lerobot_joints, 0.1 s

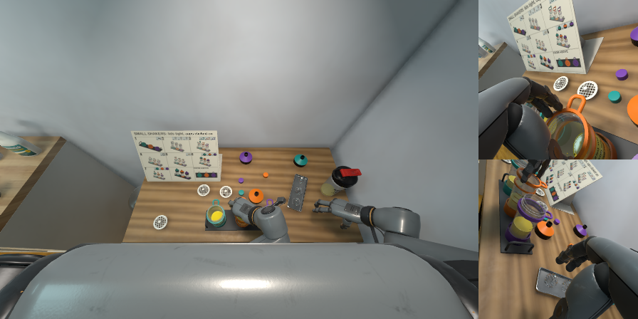R joints -41 96 -30 119 19 10 21, 262 -362 983, 1 0 -100, 64 77 1, 96, tips 17 -10 123, 29 103 124, 6 103 124, -13 40 66. L joints -12 -1 -68 93 -44 -106 114, 287 -19 968, 0 1 -100, -58 -81 0, 72, tips 17 -1 124, 27 -90 125, 6 -91 124, -13 -42 57. Torso joints 909. Base. Head 0 58. Camera 119 0 1649, 53 0 -85, 0 -100 0
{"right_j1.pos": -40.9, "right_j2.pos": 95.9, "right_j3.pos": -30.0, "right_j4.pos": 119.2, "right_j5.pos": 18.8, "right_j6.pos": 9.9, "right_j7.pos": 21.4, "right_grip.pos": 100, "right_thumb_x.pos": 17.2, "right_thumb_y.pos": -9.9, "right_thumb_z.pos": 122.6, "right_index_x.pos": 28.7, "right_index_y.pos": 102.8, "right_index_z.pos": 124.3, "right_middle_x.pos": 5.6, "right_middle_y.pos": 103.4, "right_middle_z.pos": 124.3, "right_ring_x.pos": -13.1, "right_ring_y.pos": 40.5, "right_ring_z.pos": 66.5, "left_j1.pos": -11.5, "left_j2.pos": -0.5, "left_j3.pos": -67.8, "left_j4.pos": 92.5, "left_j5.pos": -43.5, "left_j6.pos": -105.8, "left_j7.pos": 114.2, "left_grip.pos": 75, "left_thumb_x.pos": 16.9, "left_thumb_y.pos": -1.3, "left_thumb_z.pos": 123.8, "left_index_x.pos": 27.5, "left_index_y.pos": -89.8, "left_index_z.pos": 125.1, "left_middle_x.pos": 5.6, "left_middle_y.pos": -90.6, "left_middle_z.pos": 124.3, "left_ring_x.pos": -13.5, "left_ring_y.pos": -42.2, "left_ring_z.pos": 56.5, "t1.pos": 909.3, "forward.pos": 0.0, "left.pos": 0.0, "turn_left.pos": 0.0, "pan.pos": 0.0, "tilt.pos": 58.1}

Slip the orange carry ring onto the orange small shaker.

{"right_j1.pos": -41.0, "right_j2.pos": 95.9, "right_j3.pos": -30.0, "right_j4.pos": 119.2, "right_j5.pos": 18.8, "right_j6.pos": 9.9, "right_j7.pos": 21.4, "right_grip.pos": 100, "right_thumb_x.pos": 16.4, "right_thumb_y.pos": -9.8, "right_thumb_z.pos": 122.9, "right_index_x.pos": 29.1, "right_index_y.pos": 103.7, "right_index_z.pos": 124.5, "right_middle_x.pos": 5.6, "right_middle_y.pos": 103.9, "right_middle_z.pos": 124.3, "right_ring_x.pos": -13.3, "right_ring_y.pos": 40.4, "right_ring_z.pos": 66.6, "left_j1.pos": -11.5, "left_j2.pos": -0.5, "left_j3.pos": -67.7, "left_j4.pos": 91.8, "left_j5.pos": -43.4, "left_j6.pos": -105.1, "left_j7.pos": 114.7, "left_grip.pos": 60, "left_thumb_x.pos": 16.9, "left_thumb_y.pos": -12.6, "left_thumb_z.pos": 124.7, "left_index_x.pos": 27.6, "left_index_y.pos": -85.9, "left_index_z.pos": 125.7, "left_middle_x.pos": 5.6, "left_middle_y.pos": -85.4, "left_middle_z.pos": 124.2, "left_ring_x.pos": -13.3, "left_ring_y.pos": -41.5, "left_ring_z.pos": 56.9, "t1.pos": 909.3, "forward.pos": 0.0, "left.pos": 0.0, "turn_left.pos": 0.0, "pan.pos": 0.0, "tilt.pos": 58.1}
